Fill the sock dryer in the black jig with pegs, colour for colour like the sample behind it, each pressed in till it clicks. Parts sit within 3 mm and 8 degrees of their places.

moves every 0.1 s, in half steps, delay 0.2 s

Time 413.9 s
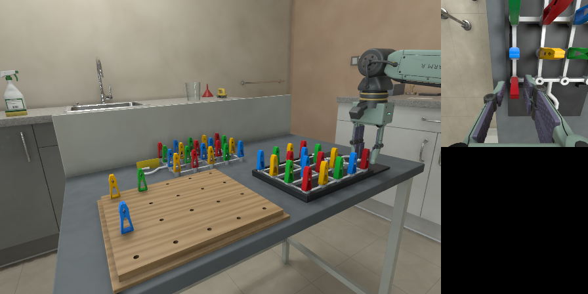C516 R599554408500600500450500587034e627506323

hold
R500478500
R496452498
R471432497
R443430492
R414452489
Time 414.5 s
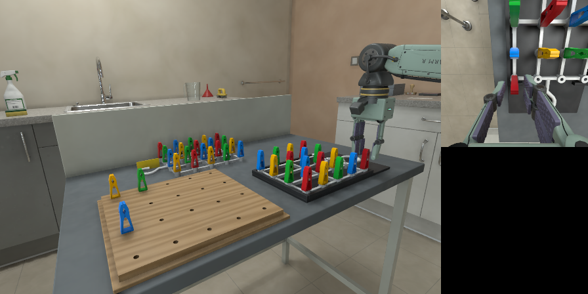C516 R599550407499600500450500587034e627504323

R399474487
R391492486
R389498485
R389500485
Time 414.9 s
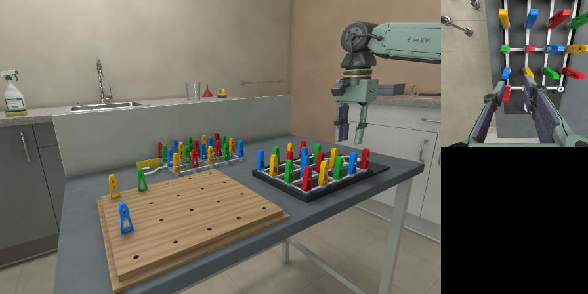C516 R583539405500600500450500587034e622498326

R391500486
R388500484
R391500486
R389500485
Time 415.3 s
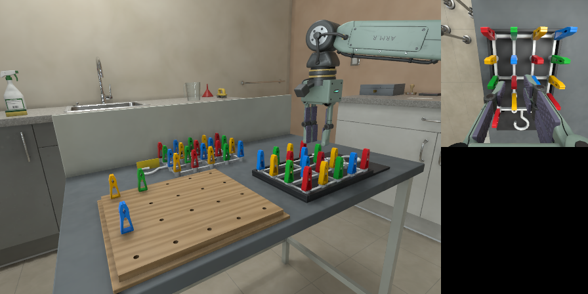C516 R559539402500600500450500587034e615495334

R388500484
R389500485
R389500485
R389500485
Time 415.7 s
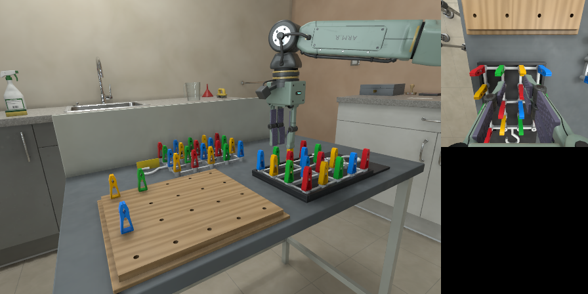C516 R536539399500600500450500587034e605493342

R389500485
R389500485
R391500486
R389500485
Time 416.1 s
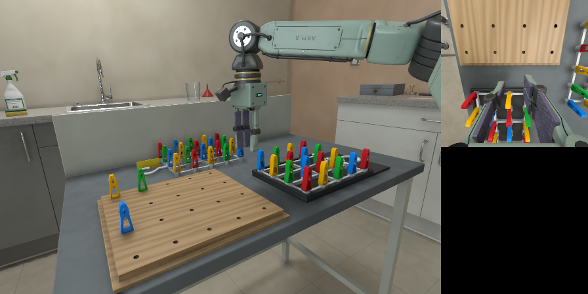C516 R512539396500600500450500587034e590491351

R389500485
R389500485
R388500484
R391500486
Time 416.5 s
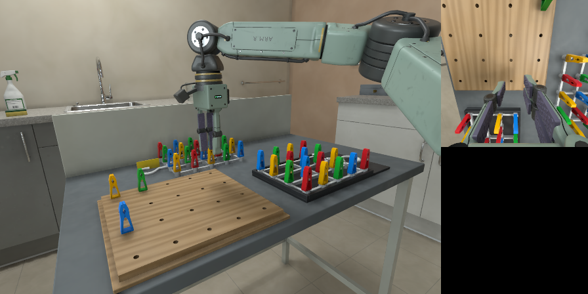C516 R489539393500600500450500587034e571490358

R388500484
R389504485
R395508487
R421516492
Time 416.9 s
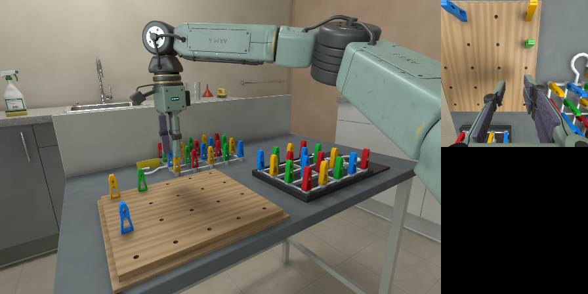C516 R466539390500600499450501587034e550491360

R447520493
R476514496
hold
hold
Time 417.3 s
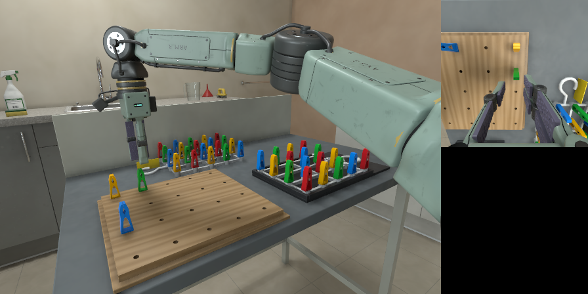C516 R448542387500600500450501587034e533493359

R501500503
hold
R500504500
R500524500
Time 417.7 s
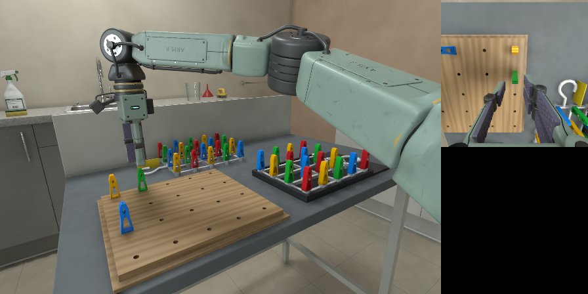C516 R447542387500600500450500587034e532494359

R500546500
R500556500
R500554500500500500473
R500538500
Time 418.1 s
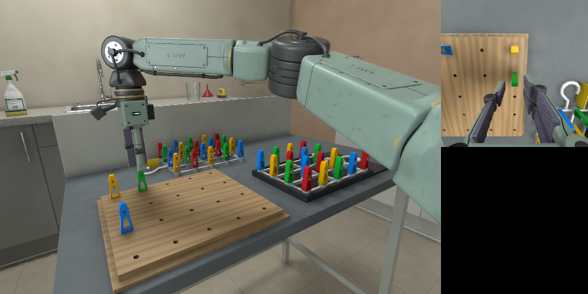C516 R447547387500600500450500587034e533496360

R500518500
hold
hold
R500500500500500500492
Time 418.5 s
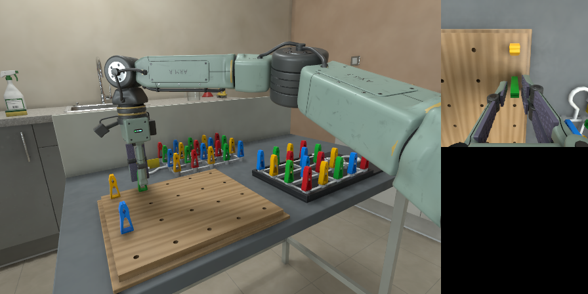C516 R447555387500600500450500587022e534500361

hold
hold
hold
R500478500
